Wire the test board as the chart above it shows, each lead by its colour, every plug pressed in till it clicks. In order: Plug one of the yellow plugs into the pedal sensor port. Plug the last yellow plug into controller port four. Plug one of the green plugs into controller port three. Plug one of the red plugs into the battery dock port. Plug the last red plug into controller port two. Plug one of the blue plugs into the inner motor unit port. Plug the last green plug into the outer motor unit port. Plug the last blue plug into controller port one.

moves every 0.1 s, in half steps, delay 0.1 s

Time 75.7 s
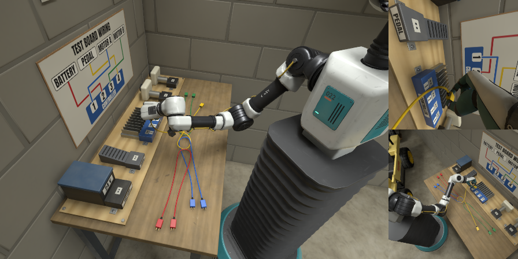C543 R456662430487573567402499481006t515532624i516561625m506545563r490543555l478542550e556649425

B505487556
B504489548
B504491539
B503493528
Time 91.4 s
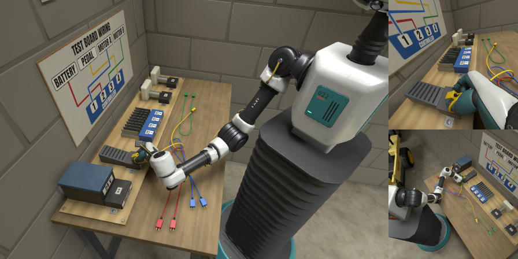C543 R450680393427568511518503598005t517532624i516560625m506545562r490543556l478542551e550651399

hold
hold
hold
hold
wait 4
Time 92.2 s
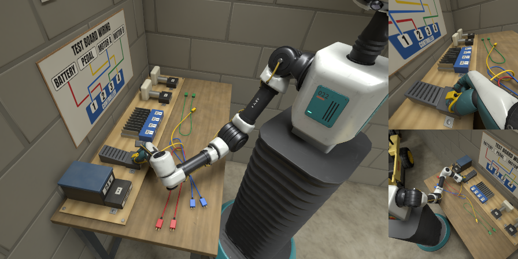C543 R450680393427568511518503598005t517532624i516560625m506545562r490543556l478542551e550651399

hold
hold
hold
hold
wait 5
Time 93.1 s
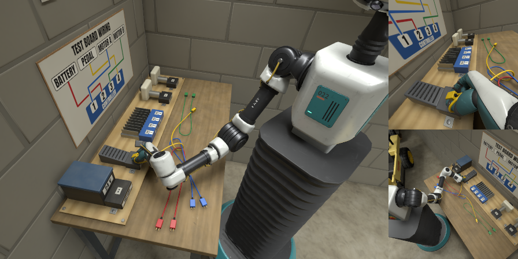C543 R450680393427568511518503598005t517532624i516560625m506545562r490543556l478542551e550651399

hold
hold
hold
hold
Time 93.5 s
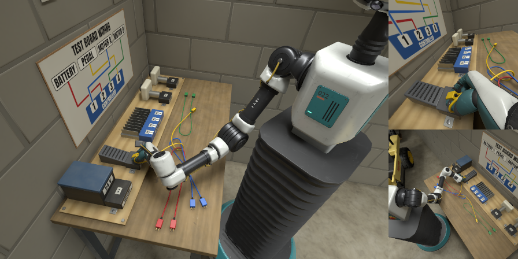C543 R450680393427568511518503598005t517532624i516560625m506545562r490543556l478542551e550651399

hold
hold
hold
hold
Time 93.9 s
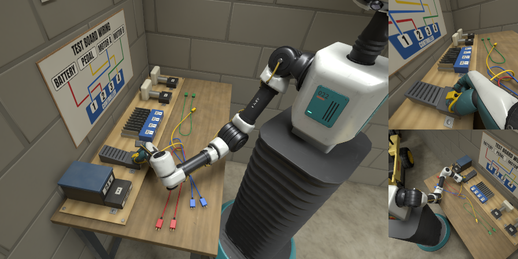C543 R450680393427568511518503598005t517532624i516560625m506545562r490543556l478542551e550651399

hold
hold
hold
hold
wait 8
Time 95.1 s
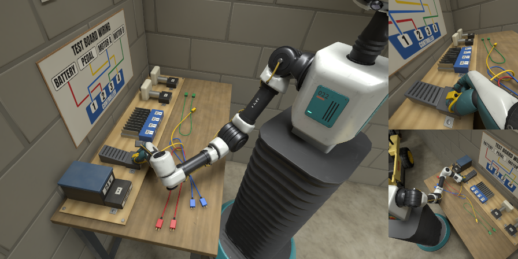C543 R450680393427568511518503598005t517532624i516560625m506545562r490543556l478542551e550651399

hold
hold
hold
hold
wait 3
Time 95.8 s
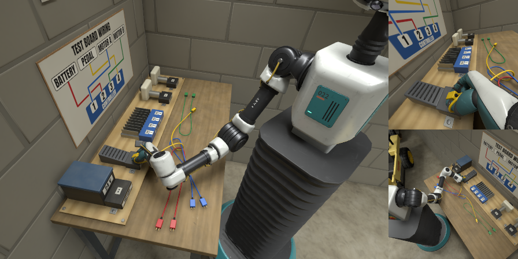C543 R450680393427568511518503598005t517532624i516560625m506545562r490543556l478542551e550651399

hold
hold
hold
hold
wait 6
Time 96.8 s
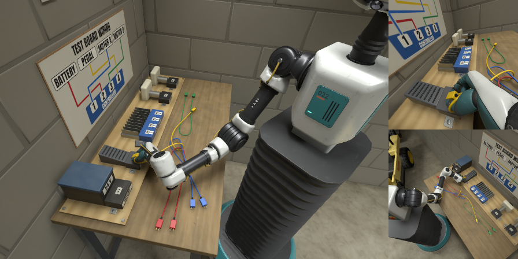C543 R450680393427568511518503598005t517532624i516560625m506545562r490543556l478542551e550651399

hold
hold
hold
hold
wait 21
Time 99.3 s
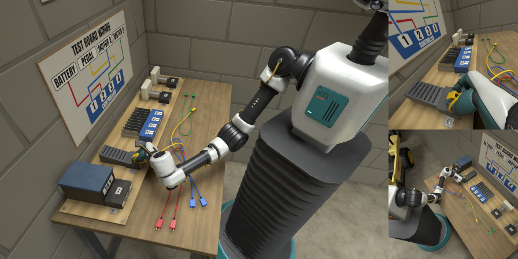C543 R450680393427568511518503598005t517532624i516560625m506545562r490543556l478542551e550651399

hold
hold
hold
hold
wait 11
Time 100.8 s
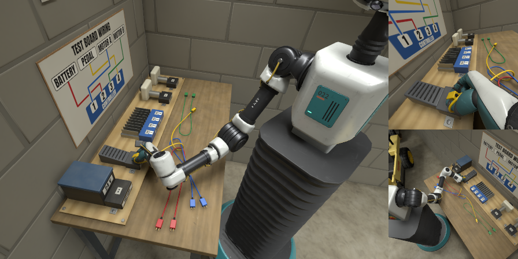C543 R450680393427568511518503598005t517532624i516560625m506545562r490543556l478542551e550651399

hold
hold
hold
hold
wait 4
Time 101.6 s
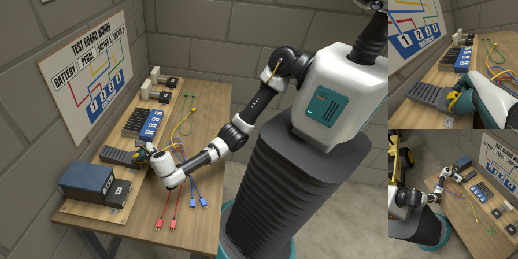C543 R450680393427568511518503598005t517532624i516560625m506545562r490543556l478542551e550651399

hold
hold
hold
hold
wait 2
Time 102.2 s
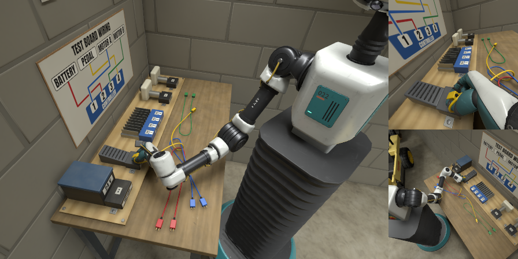C543 R450680393427568511518503598005t517532624i516560625m506545562r490543556l478542551e550651399

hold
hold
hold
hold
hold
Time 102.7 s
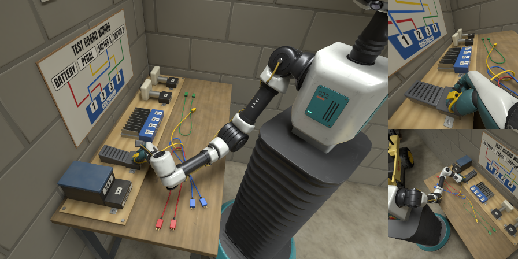C543 R450680393427568511518503598005t517532624i516560625m506545562r490543556l478542551e550651399

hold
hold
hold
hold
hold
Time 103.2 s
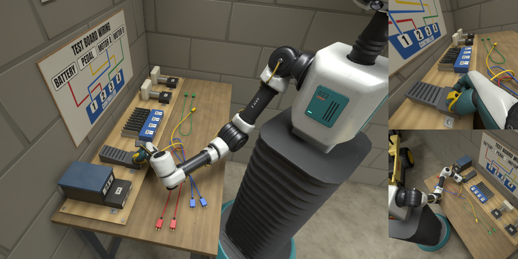C543 R450680393427568511518503598005t517532624i516560625m506545562r490543556l478542551e550651399

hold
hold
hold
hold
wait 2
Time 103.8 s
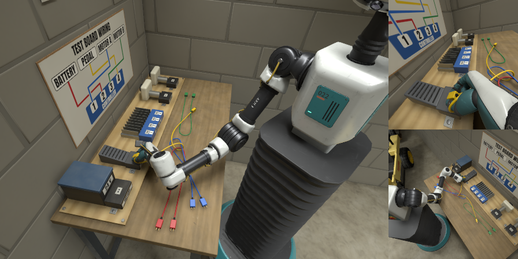C543 R450680393427568511518503598005t517532624i516560625m506545562r490543556l478542551e550651399

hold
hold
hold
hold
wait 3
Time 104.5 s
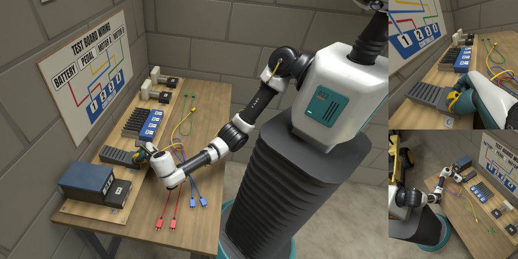C543 R450680393427568511518503598005t517532624i516560625m506545562r490543556l478542551e550651399

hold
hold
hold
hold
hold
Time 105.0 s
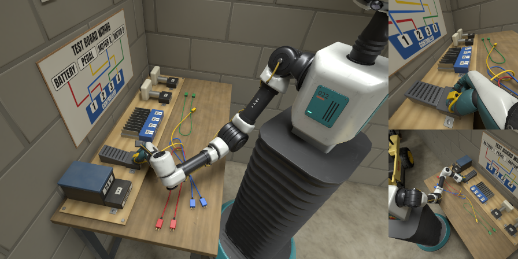C543 R450680393427568511518503598005t517532624i516560625m506545562r490543556l478542551e550651399

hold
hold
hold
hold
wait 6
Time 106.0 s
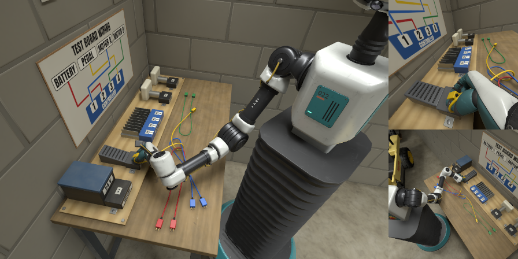C543 R450680393427568511518503598005t517532624i516560625m506545562r490543556l478542551e550651399

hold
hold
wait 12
R503494499
R503478499500498496500
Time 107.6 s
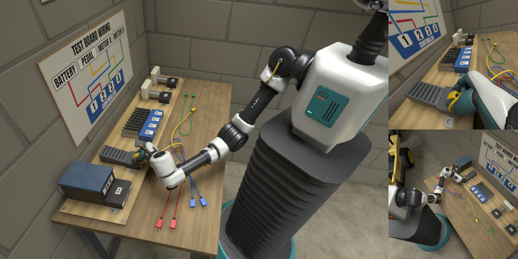C543 R450680393427568511518503598005t517532624i516560625m506545562r490543556l478542551e550651399

R502452501504488491500
R501432503507474486500
R501440503511464481500
R500460504512458479500
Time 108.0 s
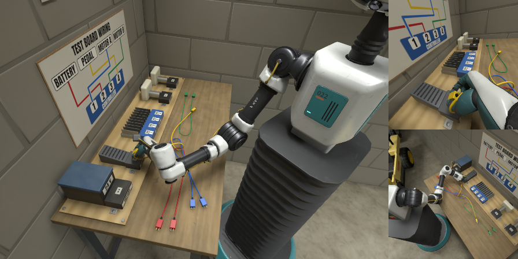C543 R450670393433574503503498600005t514533624i516561625m506545562r490543556l478542551e550652403

R498480504515456478500
R496488503514454480500
R499494502515454483500
R499496502516454485500
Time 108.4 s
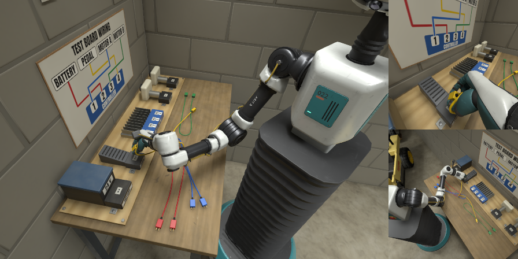C543 R449668394443582493475491596005t514533624i516561625m506545562r490543556l478542551e551653408

R499496502515454487500
R497496501514454489500
R498496499516452490500
R499496502518452491500
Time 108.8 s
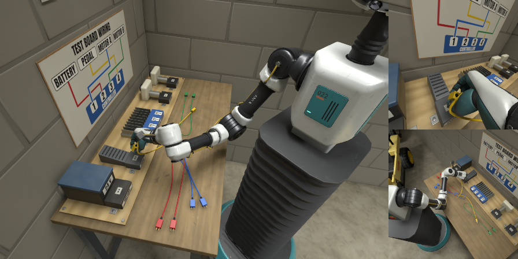C543 R449668394454588486445485582005t514533624i516561625m506545562r490543556l478542551e552653417

R499494502517452492500
R500494500514452493500
R500496500516452494500
R498496499516452494500
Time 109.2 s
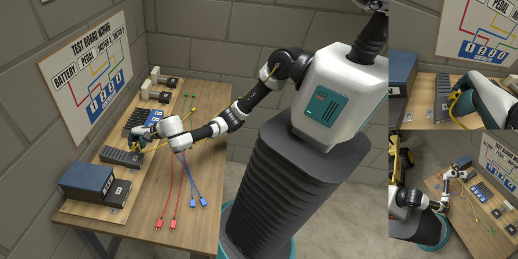C543 R449668394464592482420480557005t514533624i516560625m506545562r490543556l478542551e552652427

R498496499516452494500
R498496499516452494500
R498496499513452495500
R498496499514452493500
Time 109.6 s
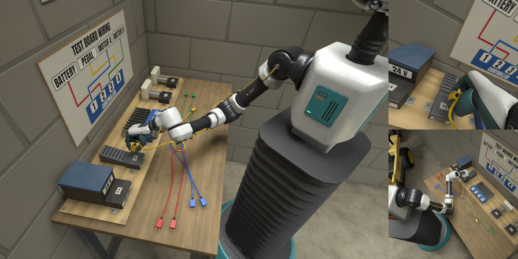C543 R449668394474595483406479526005t514533624i516560625m506545562r490543556l478542551e550649438

R498496499514452493500
R498496499514452493500
R499496497515452492500
R499494497517452492500
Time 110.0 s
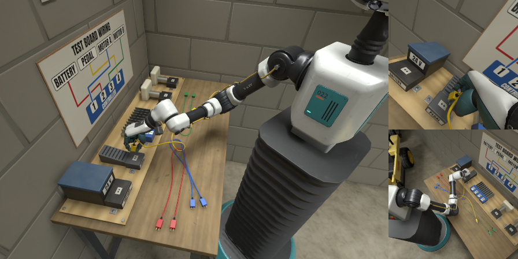C543 R448668394484598485402482491005t514533624i516560625m506545562r490543556l478542551e546643448

R499494497517452492500
R498496499516452494500
R499496497513452495500
R499496497513452495500
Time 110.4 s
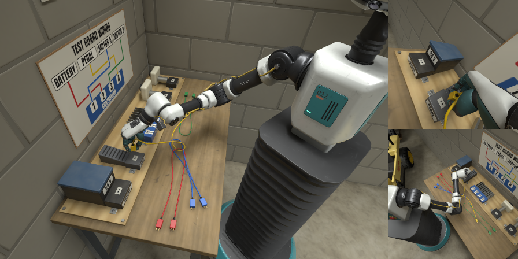C543 R448668394492599493410490458005t514533624i516560625m506545562r490543556l478542551e541636453

R499496497512452497500
R501496498513450500500
R501496498511450501500
R501496498511450501500
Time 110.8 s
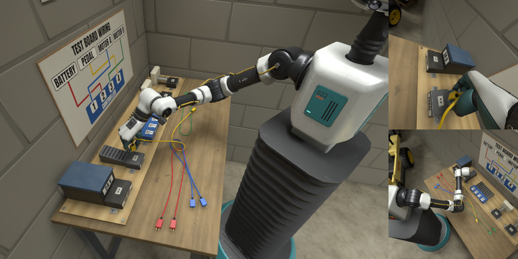C543 R448668394495600500432496427005t514533624i516560625m506545562r490543556l478542551e535631453

R501496498510450502500
R503496499508450506500
R503496499506450507500
R503498499503450508500
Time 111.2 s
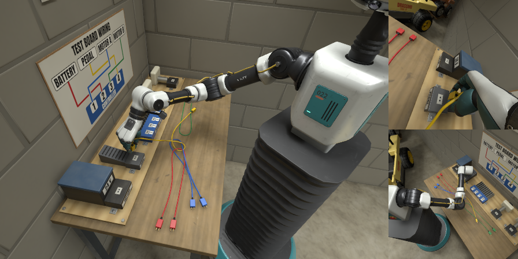C543 R448668394491600503457499410005t514533624i516560625m506545562r490543556l478542551e531629451

R503498499503458508500
R504500500501468507500
R504502500501480503500
R502502501501490503500
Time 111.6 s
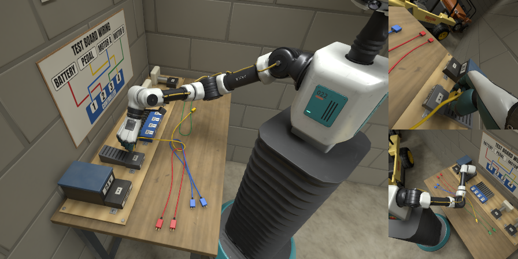C543 R448669394486599501483499401005t514533624i516560625m506545562r490543556l478542551e529627450

hold
R503498499
hold
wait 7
R503498499500500496500
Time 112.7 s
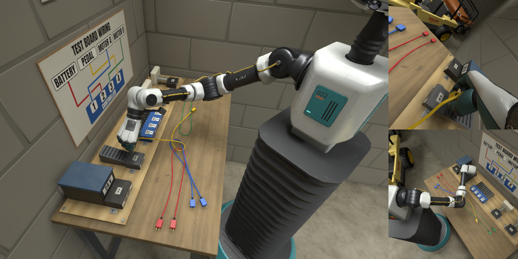C543 R448669394485599501485499401005t514533624i516560625m506545562r490543556l478542551e529628449

R505502498499502493500
R506504496500504491500
R506506496500506491500
R504514497499508484500
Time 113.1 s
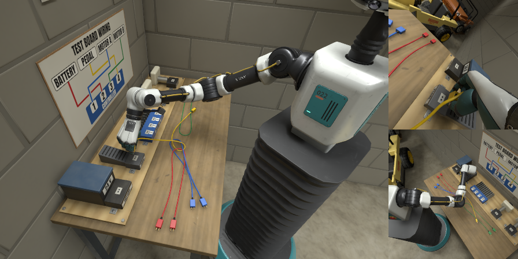C543 R448671394491600501482500402005t514533624i516560625m506545562r490543556l478542551e528628447

R503522499499510479500
R504522497499506484500
R504516497
R504510500
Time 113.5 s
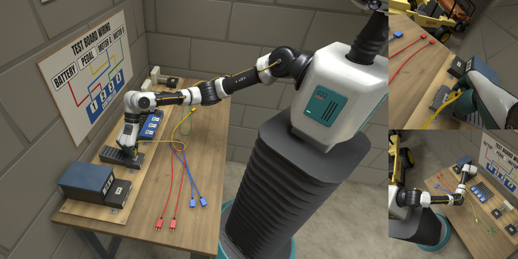C543 R449675394501600501478501402005t514533624i516560625m506545562r490543556l478542551e527629443

R504506500
hold
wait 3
R503500499
R502502501
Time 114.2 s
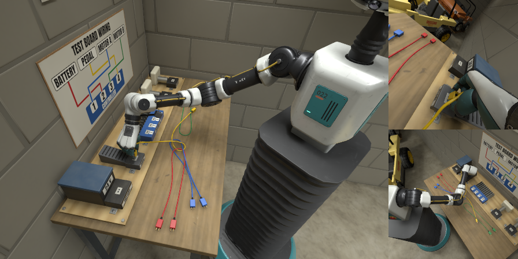C543 R449677394501600501478501402005t514533624i516560625m506545562r490543556l478542551e527630442

R503502499
R503500499
R503500499
R503502499
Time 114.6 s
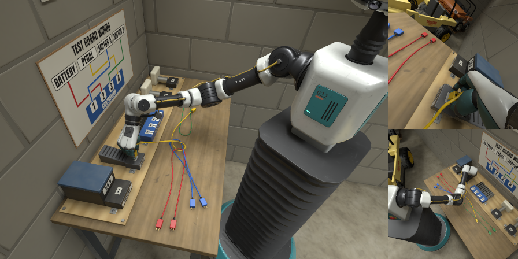C543 R449678394501600501478501402005t514533624i516560625m506545562r490543556l478542551e527630442

R503502499
R503502499
R503504499
hold
